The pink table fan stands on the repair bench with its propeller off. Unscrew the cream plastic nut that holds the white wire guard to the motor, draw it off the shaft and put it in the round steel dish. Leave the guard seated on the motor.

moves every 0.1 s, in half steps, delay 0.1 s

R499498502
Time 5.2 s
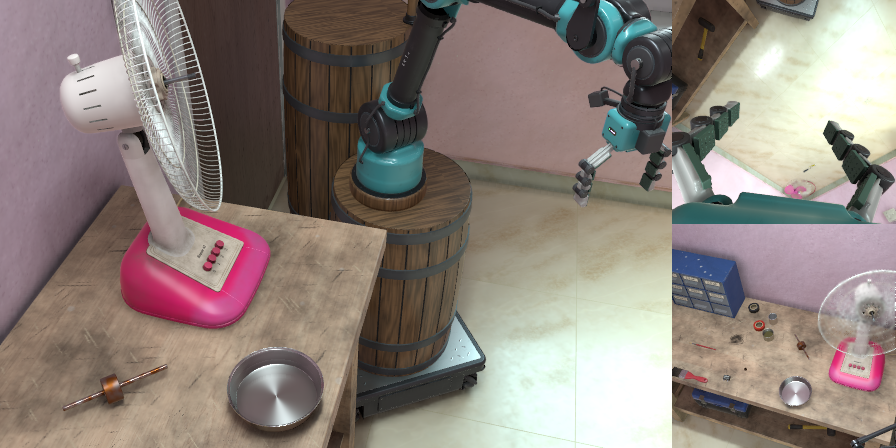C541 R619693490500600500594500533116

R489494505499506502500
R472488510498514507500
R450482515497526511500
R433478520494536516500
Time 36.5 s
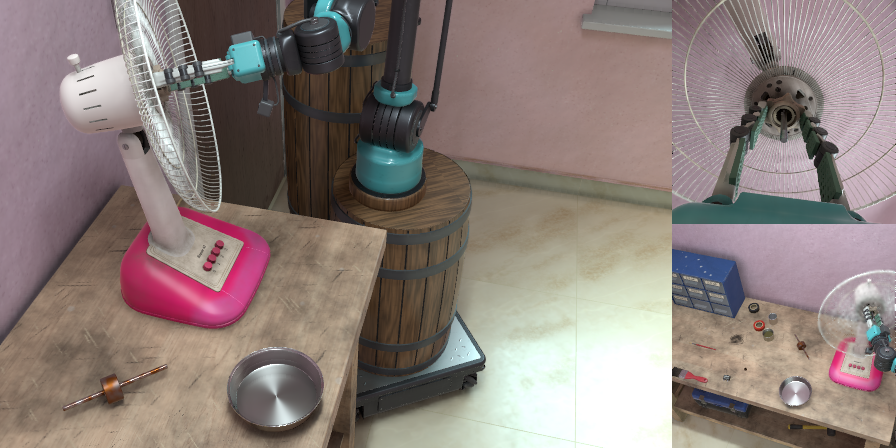C541 R435659521403519486501445417049

R502496501607480516500
R502496501607480516500
R503496503607480516500
R503496503607480516500
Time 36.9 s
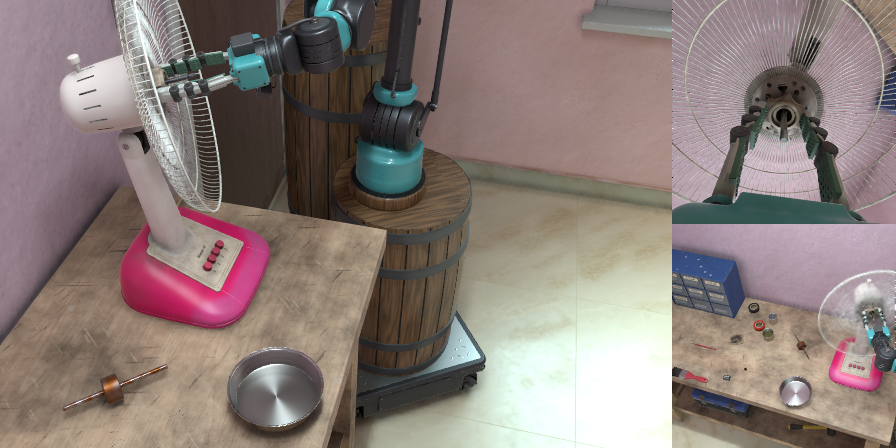C541 R435659521403519486519523404049

R503496503605480517500
R502496501605480517500
R502496501608480518500
R502496501608480518500
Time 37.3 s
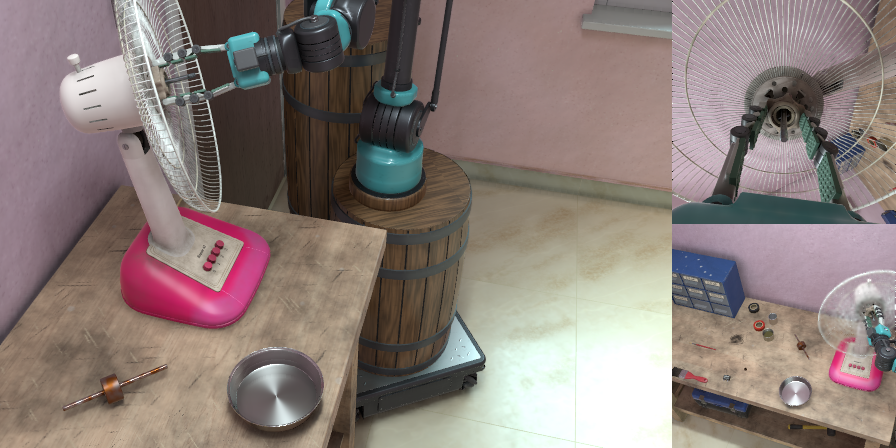C541 R435659521403520485524590464049

R503496503608480518500
R503496503606480519500
R503496503606480519500
R503496503608480518500
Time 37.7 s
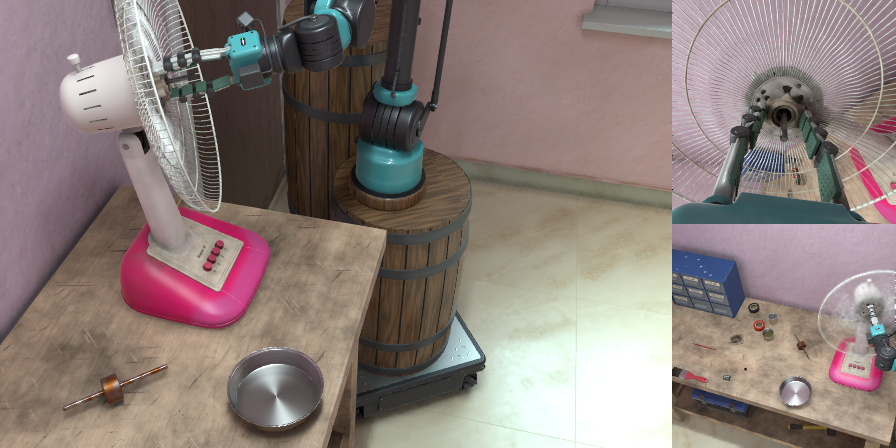C541 R435659521403520485512589544049

R503496503608480518500
R503496503606480519500
R503496503606480519500
R503496503606480519500
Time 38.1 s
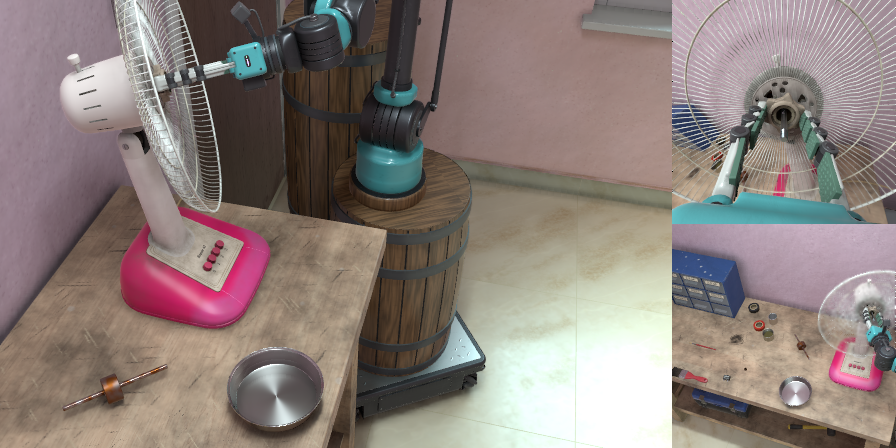C541 R435659521403521486495538592049

R503496503606480519500
R501496504606480519500
R501496504601480518500
R501496504592482516500
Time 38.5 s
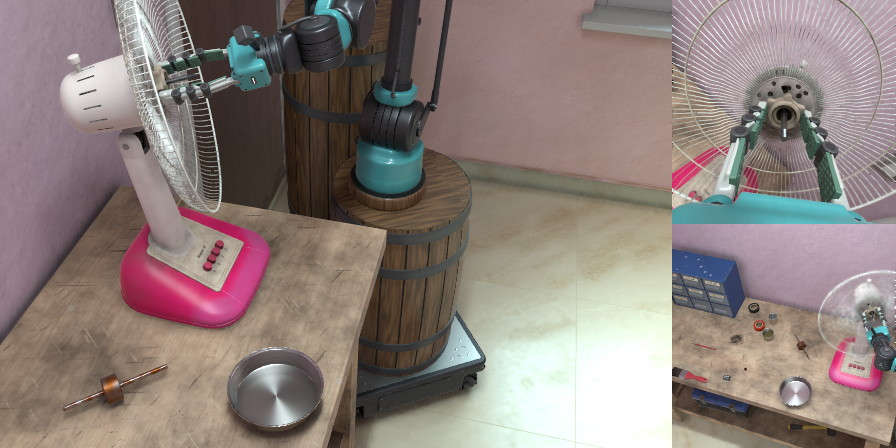C541 R435659521403520487479459589049

R501496504566488512500
R501496504529494506500
hold
R501496504501500502500
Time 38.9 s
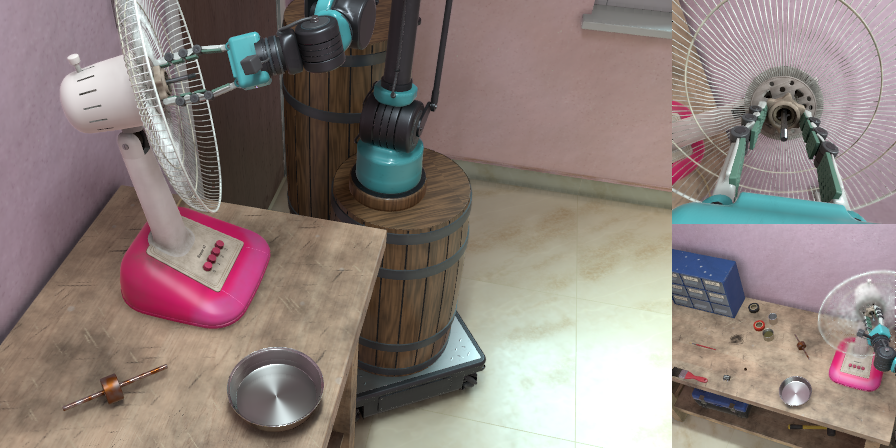C541 R435659521403520487476421557049

hold
hold
R501496504499500502521
hold
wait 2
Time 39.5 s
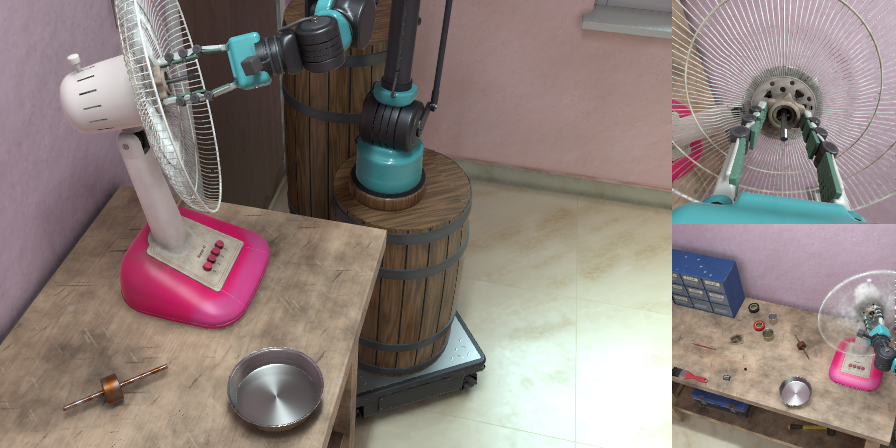C541 R435659521403520487476421556049

hold
hold
hold
hold
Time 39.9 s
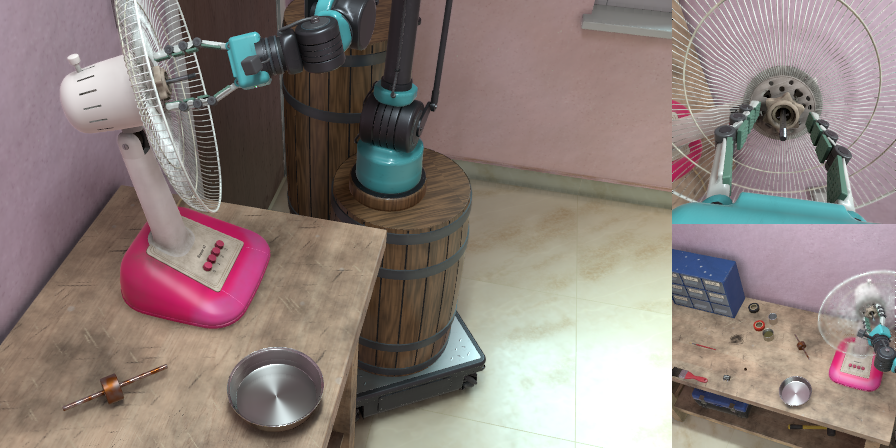C541 R435659521403519487477421556070

R502498501480504497500
R502498501447512491500
R501496502421516486500
R501496502404518485500
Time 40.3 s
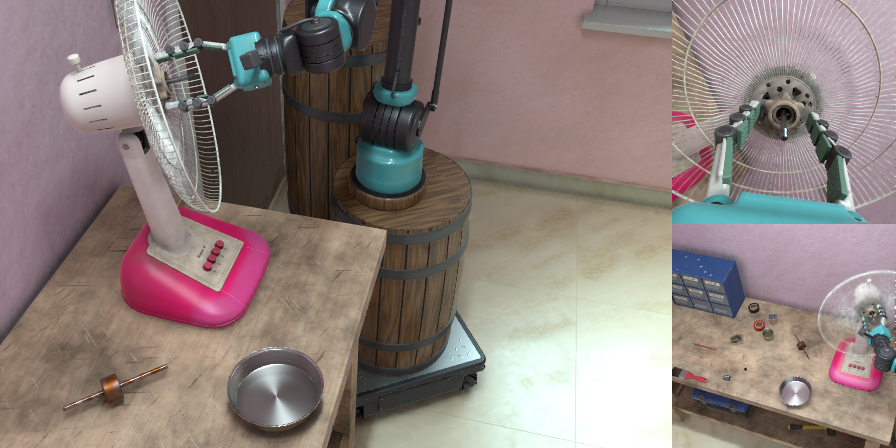C541 R435659521403520487477433571070

R501498502395520485500
R502498501393522484500
R502496501395522483500
R501496502395522483500
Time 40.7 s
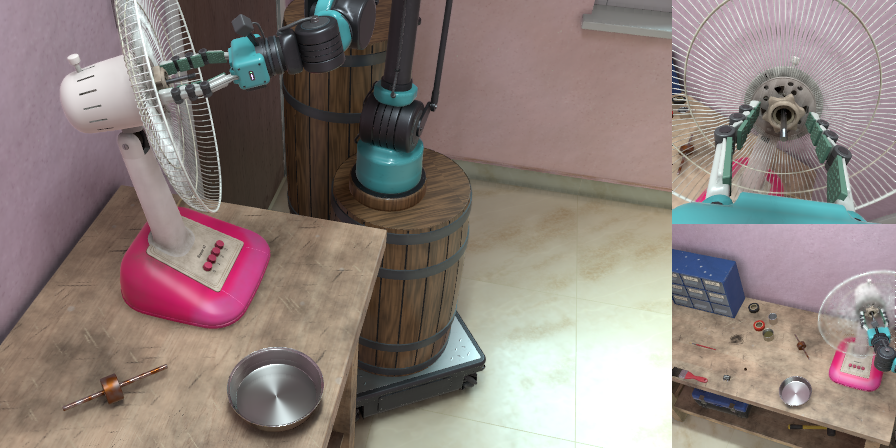C541 R435659521403520486487505599070

R501498502393522484500
R501498504393522484500
R503496503393520484500
R502496501395520483500
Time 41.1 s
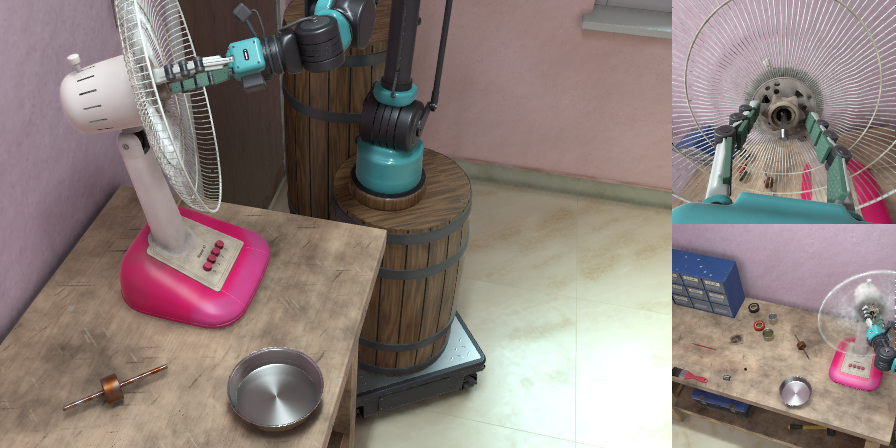C541 R435659521403520486509582557070

R501498502395522483500
R501498502393522484500
R501498502393522484500
R501496502395522483500
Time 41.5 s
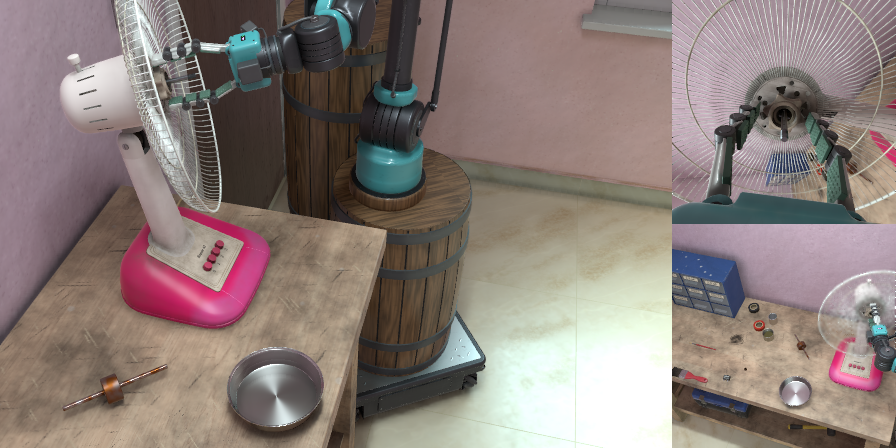C541 R435659521403520486521597489070

R501496502395522483500
R503498503393520484500
R503498503393520484500
R502496501395522483500
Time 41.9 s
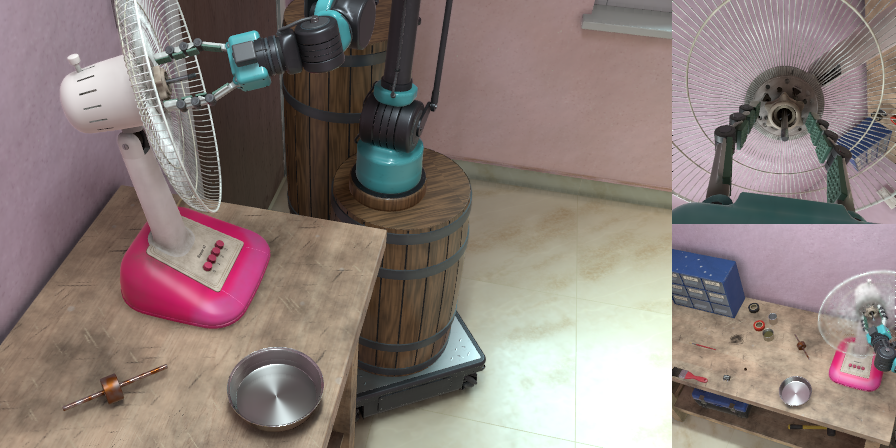C541 R435659521403519486523555419070

R501496502395522483500
R501498502393522484500
R501498502393522484500
R502498501393520484500
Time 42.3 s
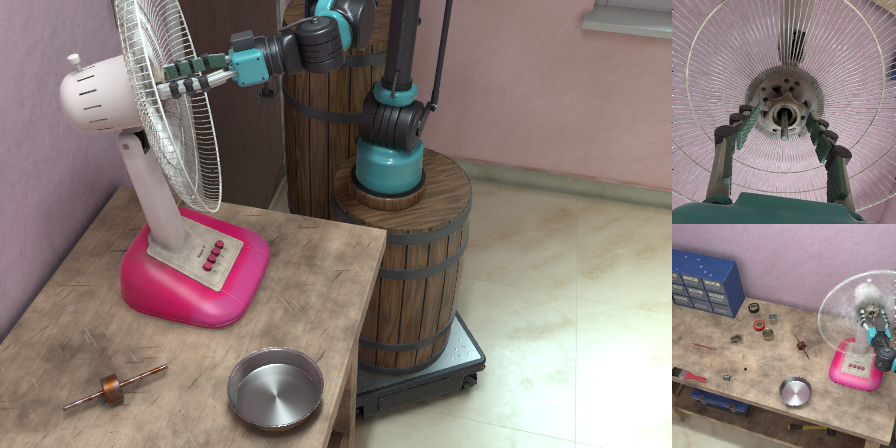C541 R435659521403519487506467406070

R503496503400520486500
R501496504411518487500
R501498502435512490500
R501498502469506495500
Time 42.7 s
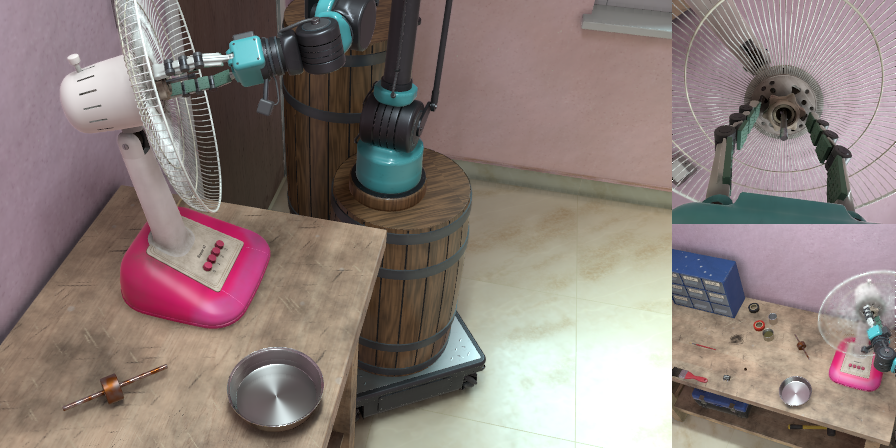C541 R435659521403519487491417446070

hold
R502496501500500500500
hold
R501498502500500500460
R501498502500500500460
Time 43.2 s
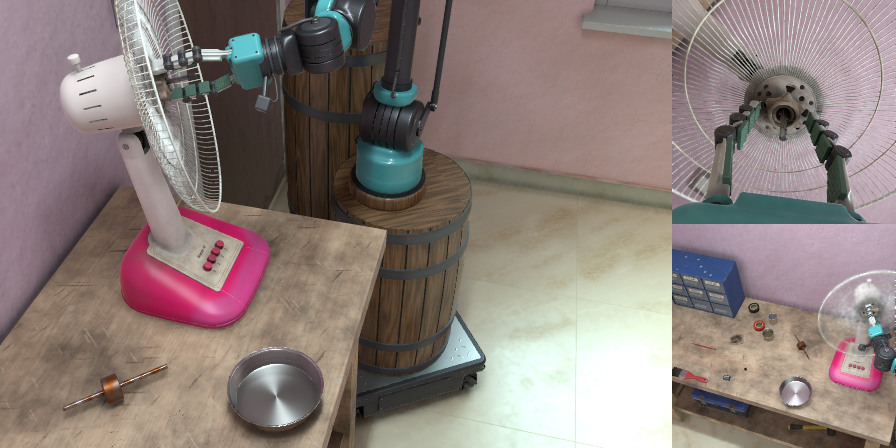C541 R435659521403519487488410458070

R501498502500500500460
hold
R503496503500500500460
R503496503500500500460
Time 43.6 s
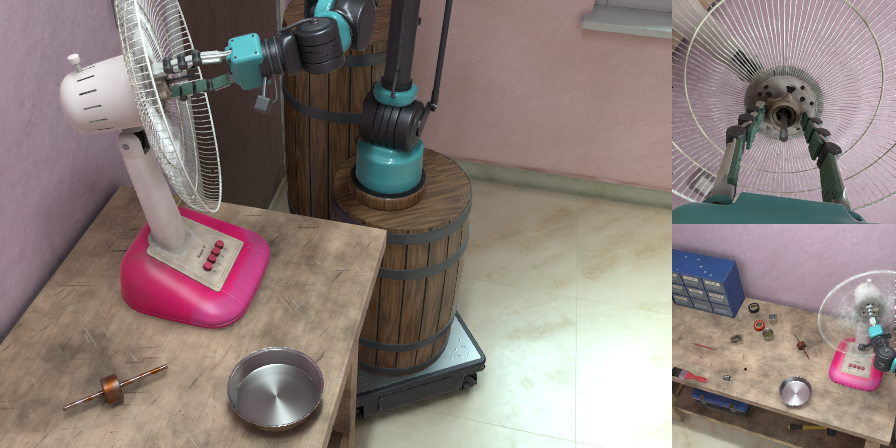C541 R435659521403519487488410458050

R503496503500500500490
R501496504500500500490
R503496503518496505490
R503496503553490509500
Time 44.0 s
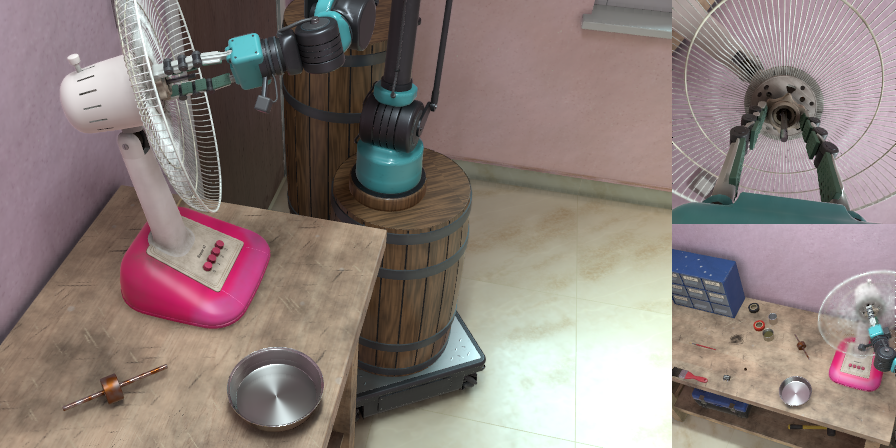C541 R435659521403519487489412453049

R503496503581484513500
R503496503596480515500
R503496503603480515500
R503496503605480517500
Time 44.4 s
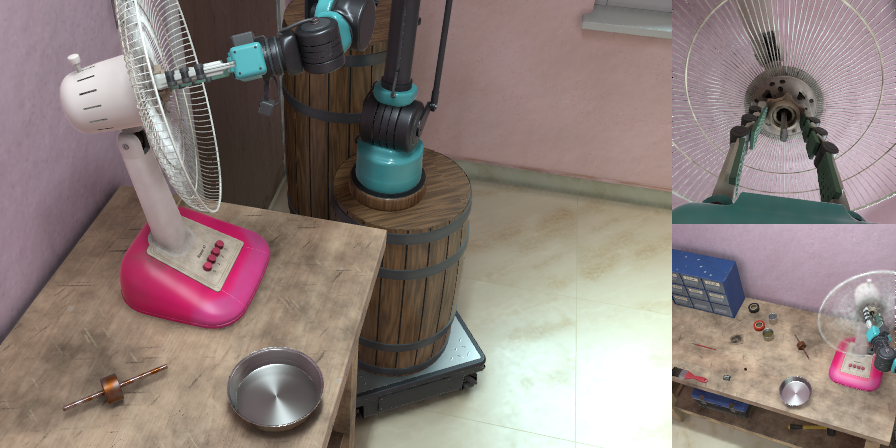C541 R435659521403519486503453412049

R503496503607478516500
R503496503607480516500
R503496503607480516500
R503496503607480516500
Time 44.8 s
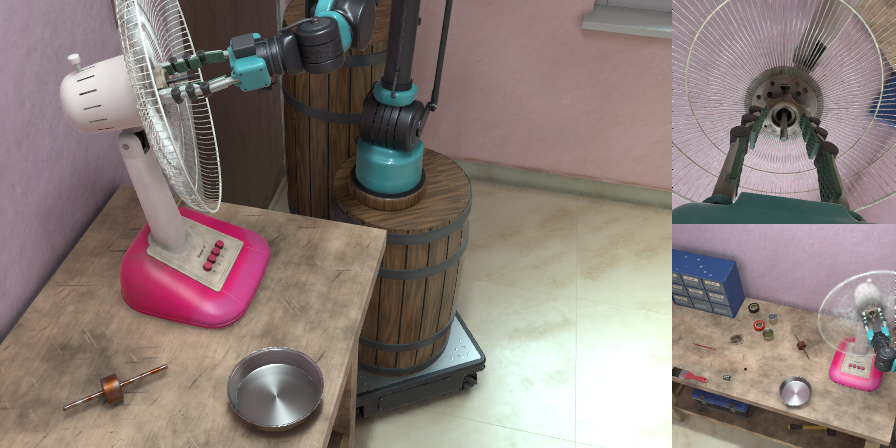C541 R435659521403519486520533408049

R503496503605480517500
R503496503605480517500
R503496503607480516500
R503496503608480518500
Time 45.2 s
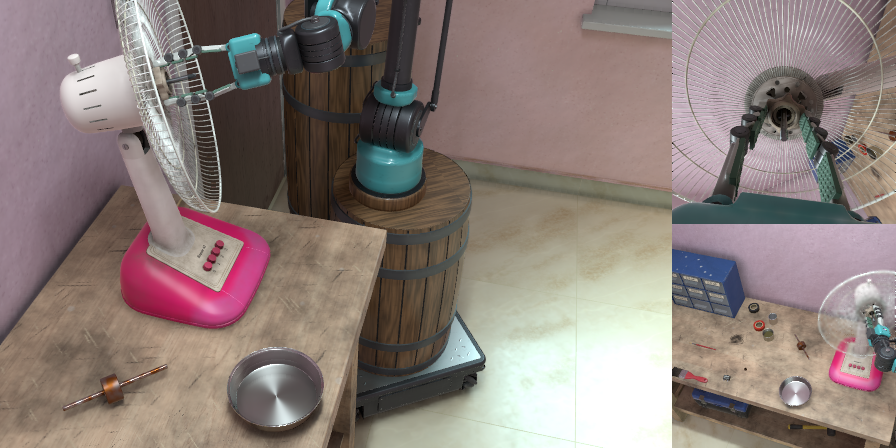C541 R435659521403520486524590464049

R503496503608480518500
R503496503607480516500
R503496503605480517500
R503496503605480517500
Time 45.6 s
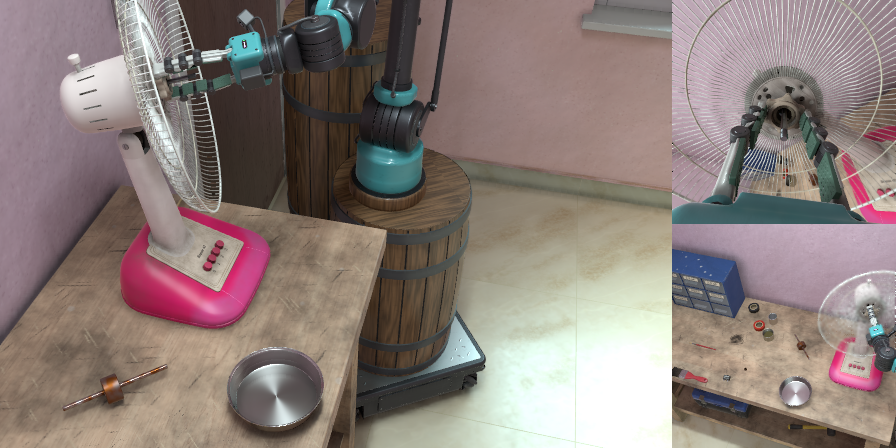C541 R435659521403520486512589544049

R503496503607480516500
R503496503608480518500
R503496503607480516500
R503496503607480516500
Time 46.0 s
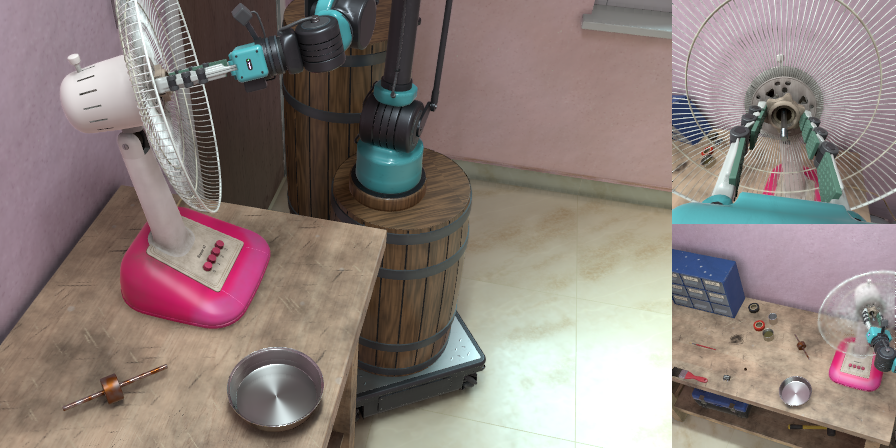C541 R435659521403520486490519598049

R503496503607480516500
R503496503607480516500
R503496503601480516500
R503496503592482514500
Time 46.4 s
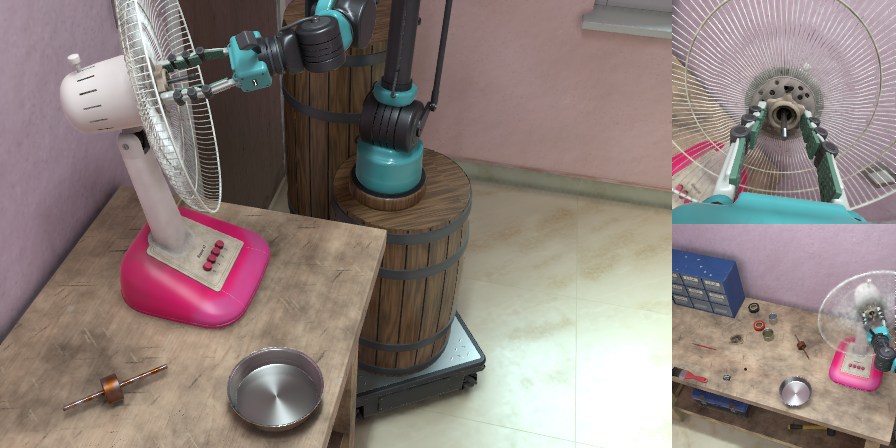C541 R436659521403520486477443579049

R503496503566488512500
R503496503531494505500
hold
hold
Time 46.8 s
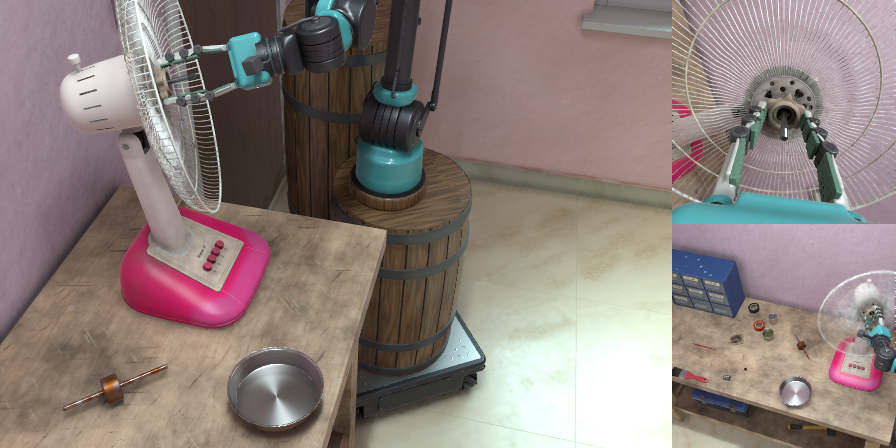C541 R436659521403520487476421556049

R503496503500502500521
hold
hold
hold
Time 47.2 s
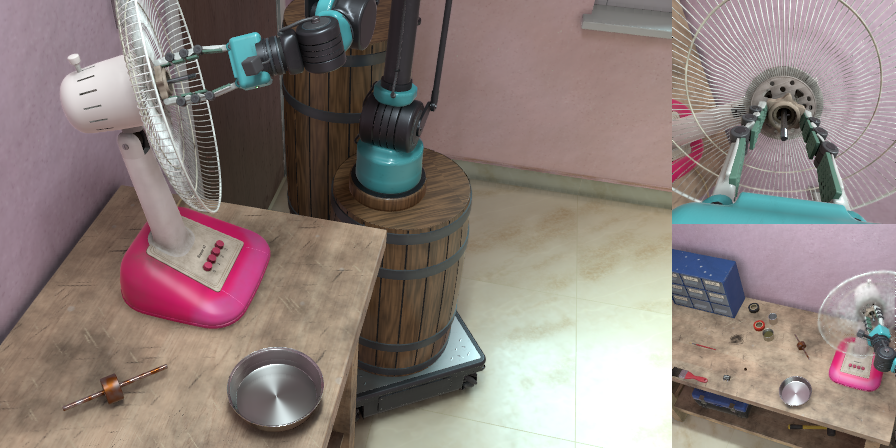C541 R436659521403520487476421556049

hold
hold
R501496502
hold
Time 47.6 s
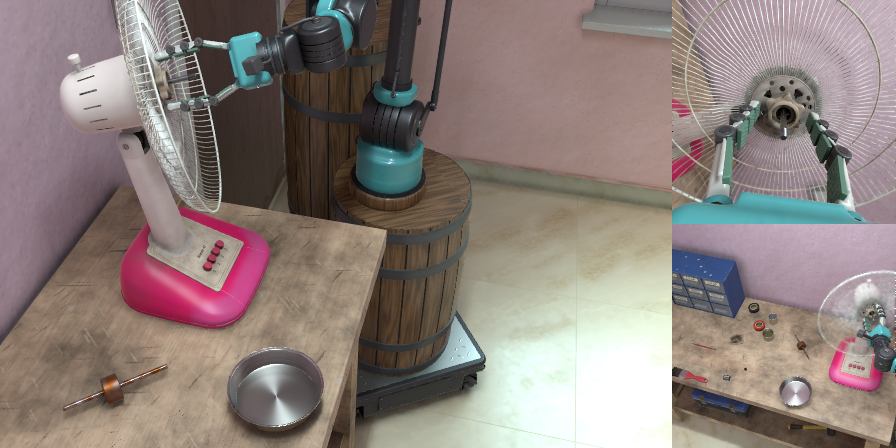C541 R436659521403520487477421556070

R501498502494500500500
R501498502465506496500
R501498504432514489500
R502496501408518486500
R502496501397520485500
